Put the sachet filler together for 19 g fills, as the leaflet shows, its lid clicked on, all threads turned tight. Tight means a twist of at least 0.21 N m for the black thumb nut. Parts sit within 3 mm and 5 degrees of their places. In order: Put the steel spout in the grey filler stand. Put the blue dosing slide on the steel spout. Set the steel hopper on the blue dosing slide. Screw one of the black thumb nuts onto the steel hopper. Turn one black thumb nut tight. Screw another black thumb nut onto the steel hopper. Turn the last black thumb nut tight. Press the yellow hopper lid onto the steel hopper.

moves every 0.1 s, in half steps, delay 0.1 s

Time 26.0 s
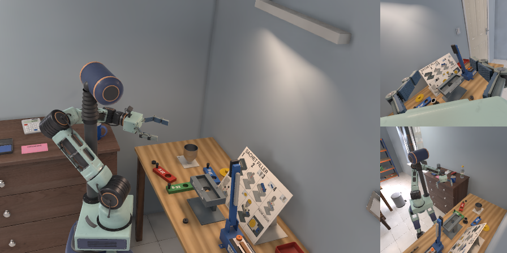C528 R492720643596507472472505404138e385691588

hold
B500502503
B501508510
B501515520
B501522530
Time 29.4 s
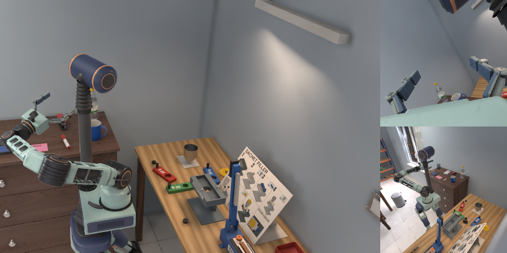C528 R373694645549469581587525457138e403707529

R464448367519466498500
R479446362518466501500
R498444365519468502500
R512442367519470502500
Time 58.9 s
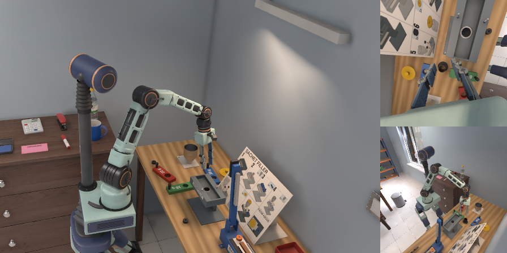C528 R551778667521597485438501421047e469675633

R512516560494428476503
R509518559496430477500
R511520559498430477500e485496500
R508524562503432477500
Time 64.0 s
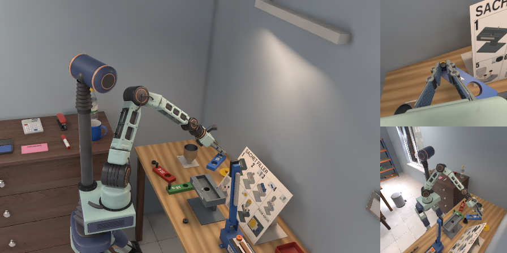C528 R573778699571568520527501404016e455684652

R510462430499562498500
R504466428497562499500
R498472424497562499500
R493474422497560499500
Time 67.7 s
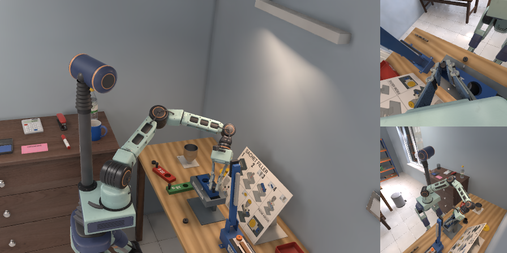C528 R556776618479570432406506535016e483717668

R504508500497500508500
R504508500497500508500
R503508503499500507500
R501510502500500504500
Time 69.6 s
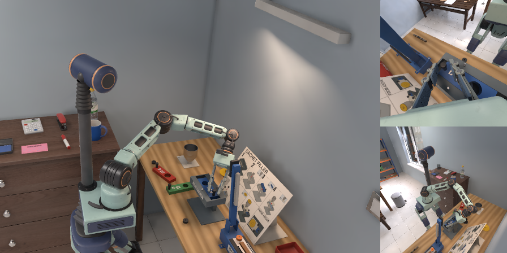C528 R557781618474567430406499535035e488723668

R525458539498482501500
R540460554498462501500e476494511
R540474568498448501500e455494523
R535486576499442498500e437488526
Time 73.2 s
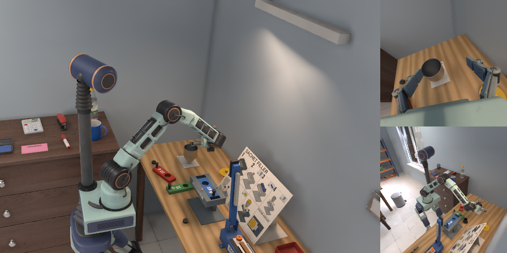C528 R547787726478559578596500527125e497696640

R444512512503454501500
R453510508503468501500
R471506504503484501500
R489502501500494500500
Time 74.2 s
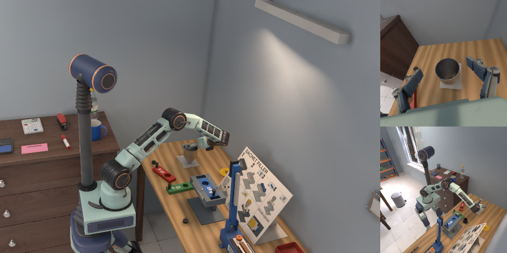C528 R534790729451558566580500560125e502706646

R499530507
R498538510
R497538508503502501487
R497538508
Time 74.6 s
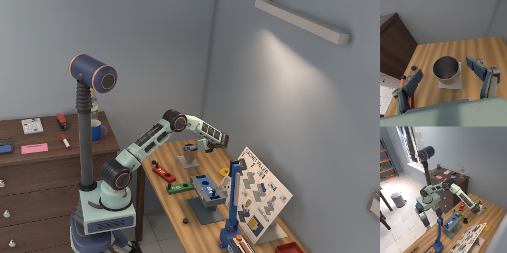C528 R534795731451558566580500560125e503709647

R499536507500500500478
R499534507
R500526504
R499514503
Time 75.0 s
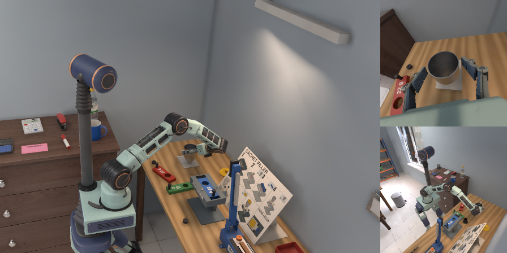C528 R533803732451557566580500560103e505714649

R501504502
hold
hold
R500500500500500500467
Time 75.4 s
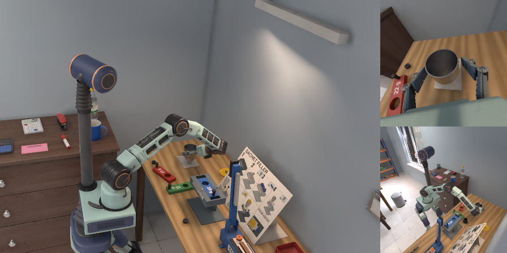C528 R534805733451557566580500560103e506715649

hold
hold
hold
hold
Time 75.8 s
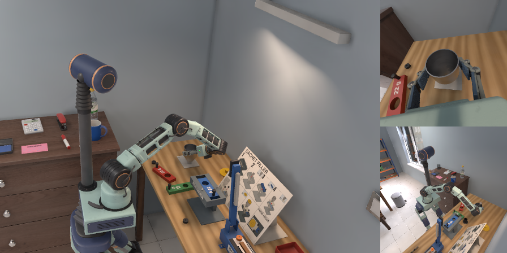C528 R533805733451557566580500560084e506715649

hold
hold
hold
R500482500500502500500
R502462504500508500500
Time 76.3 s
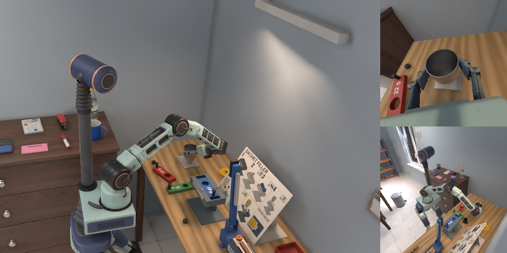C528 R533805733451557566580500559083e506715649

R513434518500524500500
R522420529500540500500
R529420531500550500500e443420486
R534430526500554500500
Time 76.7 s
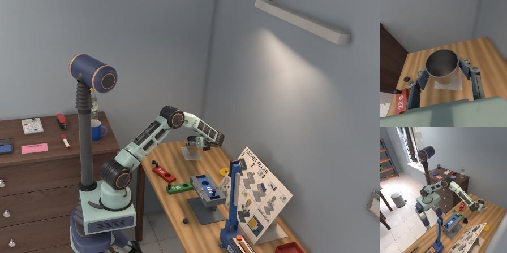C528 R537790737468557576592500540083e499704646

R538440520501556502500
R540446510499556503500
R539454500498554501500
R541456493500556500500
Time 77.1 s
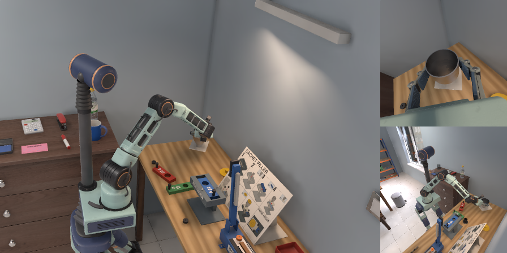C528 R546778741502557582600500498083e486689643

R539458484500558500500
R538462476500556500500
R537468470501556502500
R535470462501556502500
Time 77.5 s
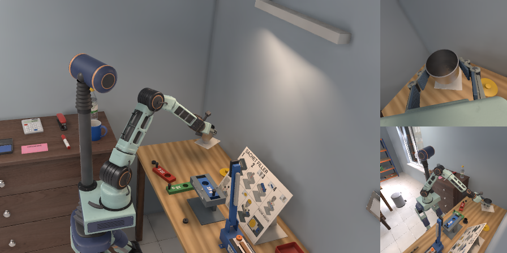C528 R554769737536557574590500456083e475680638

R527474459498552501500
R522478457498546501500
R520480453500546500500
R519478445499550498500
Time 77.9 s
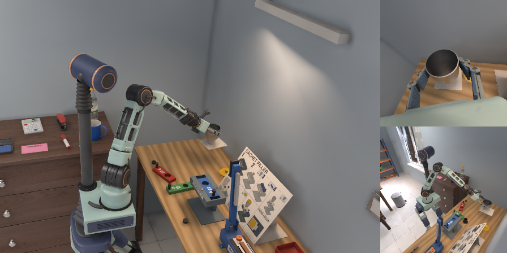C528 R560764727561558554566501425083e462677640

R516476438499554498500
R514476430501556497500
R508476422501558497500
R502478418499558498500
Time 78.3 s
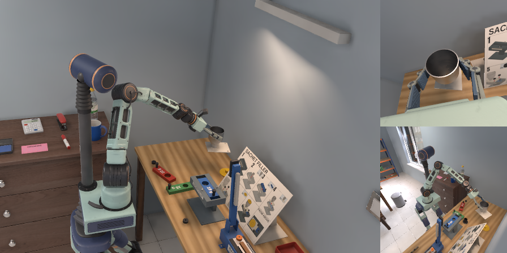C528 R563760712577558525531501405083e445680649

R497482411499558498500
R493486407499556498500
R486486401499558498500
R480488399500556500500
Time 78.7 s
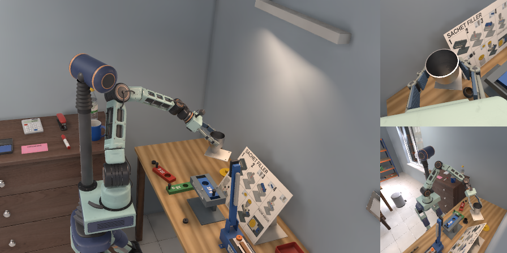C528 R561756692581558490487501401083e436684653

R478492398498554501500e489518518
R474496395497554499500e491520519
R471498399497550499500e497516517
R471502399497548499500e501512513
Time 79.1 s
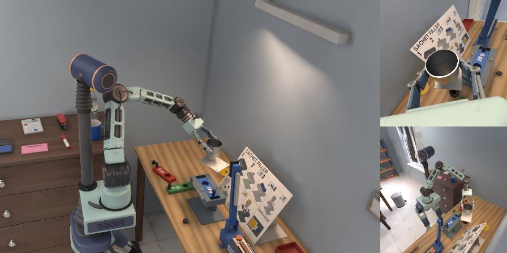C528 R554755669570559459449501414083e433686655

R472508405497544499500e505510511
R472512409497540499500e506510513
R476514432497532499500e506512513
R479518450497524499500e507514515
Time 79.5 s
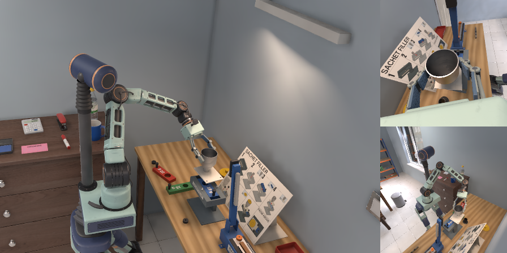C528 R547757649553558439424500434083e433688657

R489512476500512500500
R499502494500504500500
R502498499
hold
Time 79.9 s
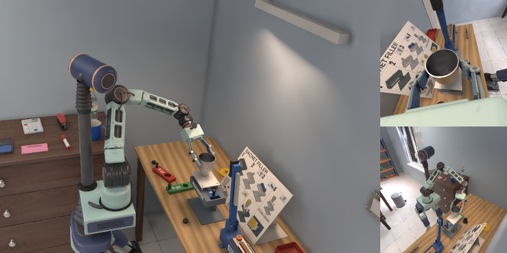C528 R545759645548558434419500441083e434690659

hold
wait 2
R498500501499500498500
R494502501496498495500
R493506499
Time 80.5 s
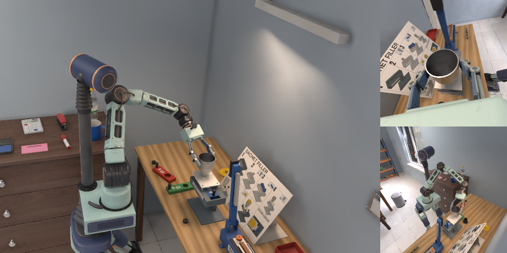C528 R545759645549557434419501441083e434690659

R495506498497498497500
R501508497
R501508497
R501508497
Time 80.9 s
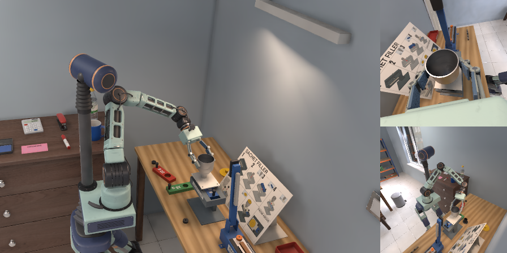C528 R544761644551555433420501440083e432691660

R500508500
R500510500
R500510500
R500510500
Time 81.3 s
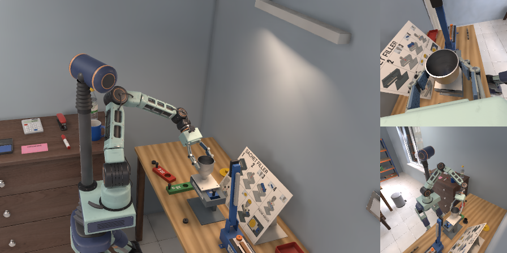C528 R545763644550555433420501440083e433692661

R500510500
R500510500
R500510500
R500510500
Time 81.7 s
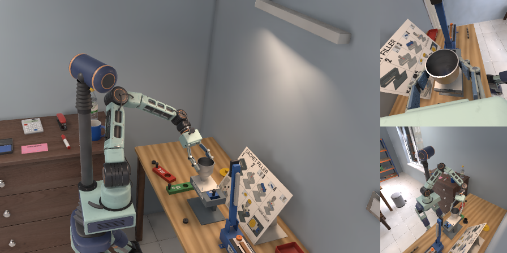C528 R545765644550555433420500440083e433693662

R500498500
hold
hold
R498500501
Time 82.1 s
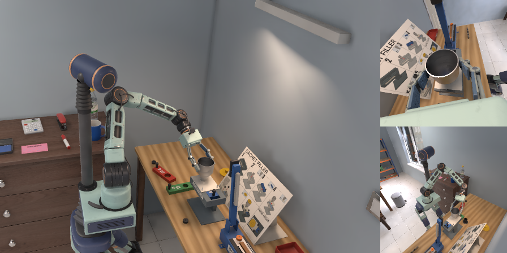C528 R545765644551555433420501440083e433693662

hold
hold
R499500498500500500524
hold
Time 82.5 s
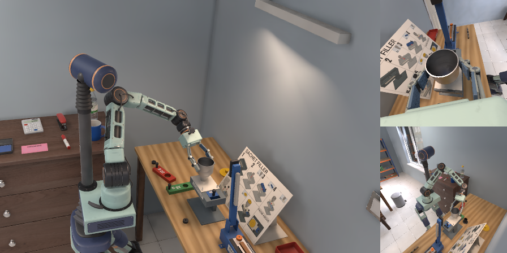C528 R545766644551555433420500440084e433693662

hold
hold
hold
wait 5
R493484510
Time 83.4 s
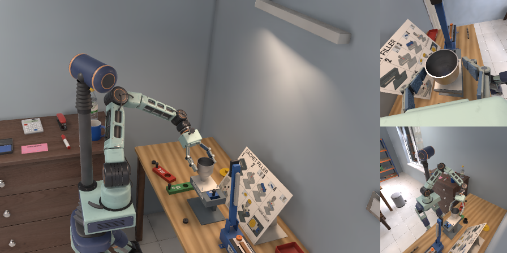C528 R545766644551555433420501440108e433693662

R483468521
R470460536506500504500
R458464548510500508500
R448494559518502516500e495476474
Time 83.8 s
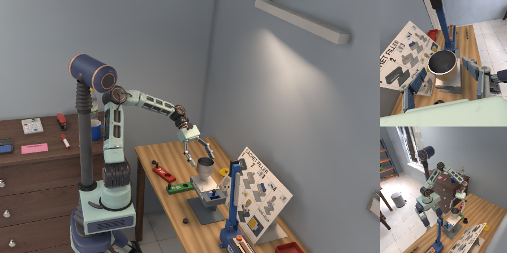C528 R541760649550557435420501440108e431690659

R439530569524502520489
R436546573527500521500
R437546570526500519479
R436548573524500520500e504492494
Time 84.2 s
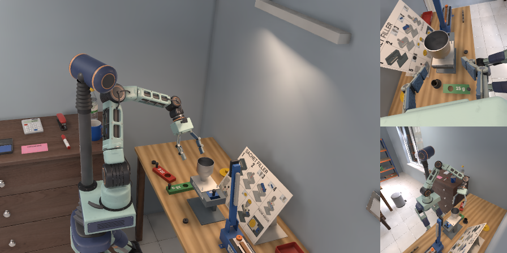C528 R529763663542572445420501440098e431685654

R437548575524500520489e504498498
R437548575524502520500e506498499
R438548572524502518488e507500501
R440548571521500517500e506502504
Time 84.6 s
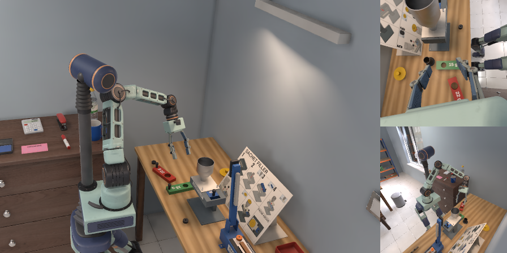C528 R515774680531586460420501440076e431684653

R437550575524500518488e505504506
R439550574524500518500e504506509
R442550570521500517490
R443554572520500515500
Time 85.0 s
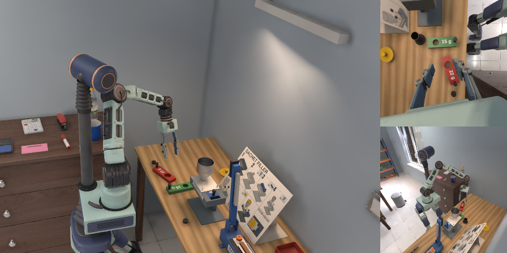C528 R502785696519595474420500441059e432686655

R445556571520500515500
R446556571519500513500
R448560570519500513500e502524523
R450562564517500512500
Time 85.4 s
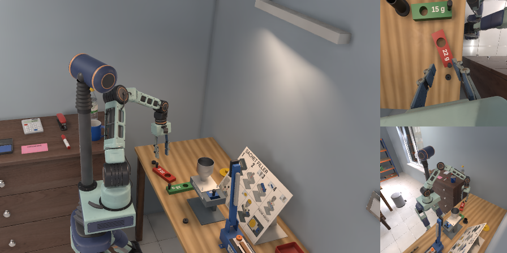C528 R490797712509599488419500441052e433689659

R458562557514500511500
R468554545512500508500
R477542532509500505500
R488522517
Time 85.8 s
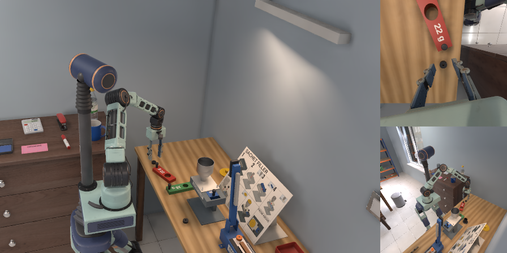C528 R480810724501600498419500441052e434695664

R498506505503500501500
hold
hold
hold
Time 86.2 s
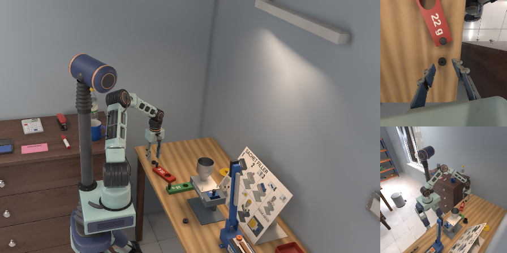C528 R479813727500600500419500441052e435697666

hold
hold
R503516501
R505530502500500500493
R505534502
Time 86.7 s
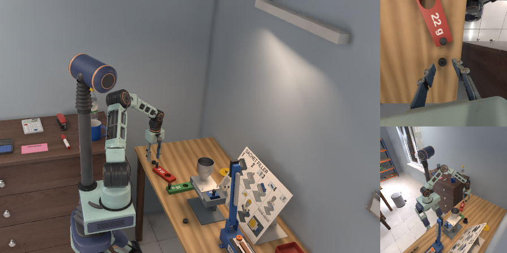C528 R479815727500600500419500441052e435697666

R505526502
R503516501e497512508
R500506500
hold
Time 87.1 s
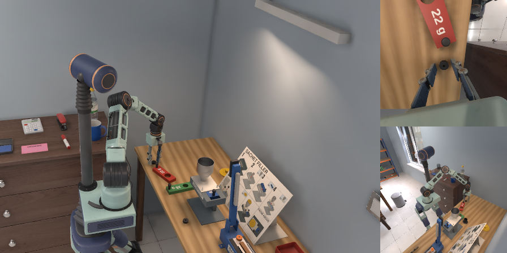C528 R480820727500600500419500441045e436701669

hold
hold
R500500500500500500470
hold
hold
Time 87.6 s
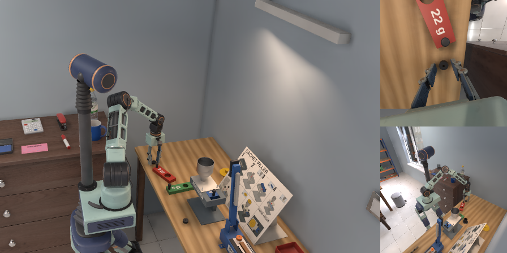C528 R480820727500600500419500441042e436701669

hold
hold
hold
hold
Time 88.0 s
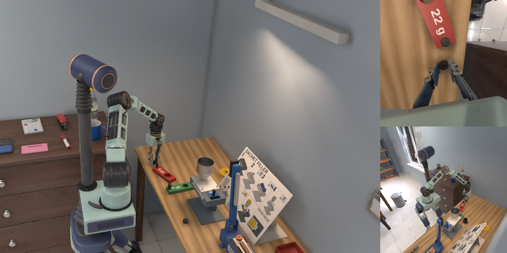C528 R480820727500600500419500441027e436701669

hold
R503480501500498500500
R508458503
R525432502500496500500
R543420498500492500500
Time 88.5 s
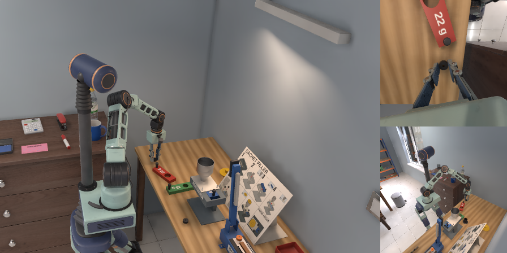C528 R481814727500600500420500440027e436699667

R559412491500488500500e528472479
R569420482498488501500e530476480
R573428473500488500500e537474479
R578434464500486500500
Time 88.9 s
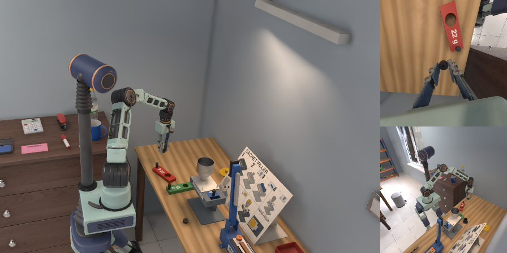C528 R494796724500600500426500433027e442692662

R580442459500486500500
R582448454500488500500
R582456449499488498500
R583458445499488498500e536488482
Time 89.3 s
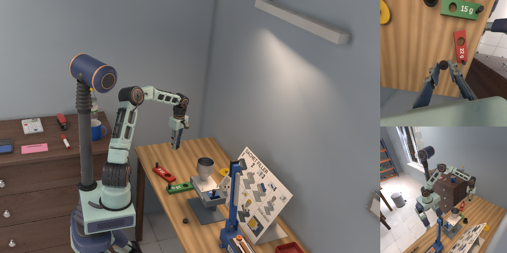C528 R512783714500600501433500426027e451687656

R582462443500488500500e536492482
R580468439500488500500
R584470433499488498500
R583472431499490498500
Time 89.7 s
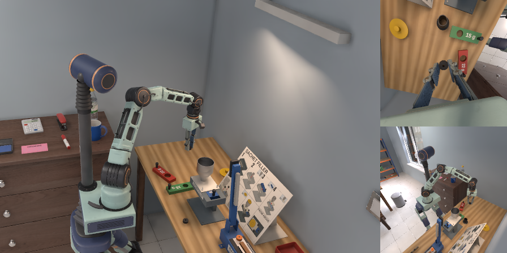C528 R530775701500600500440500420027e460684651

R579476431500490500500
R577482428500490500500e538500483
R575486424499490498500e536500483
R574486420499490498500e539500480
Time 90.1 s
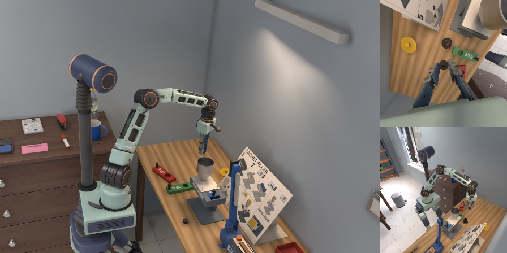C528 R547770685500600501447500416027e469683646

R567488417499492498500e538500476
R566494413499492498500e537500474
R559498407499490498500e536498473
R551502404499492498500e531496473
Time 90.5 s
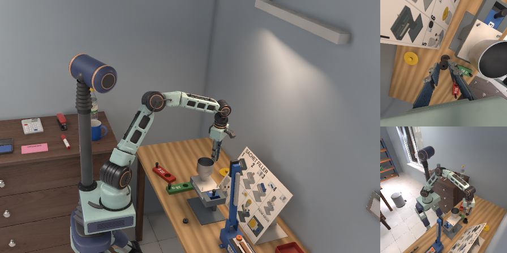C528 R562768666500600500453500412027e478683641

R539506401499492498500e522492470
R522512400500492500500e514488467
R499520402500494500500
R481524410499496498500
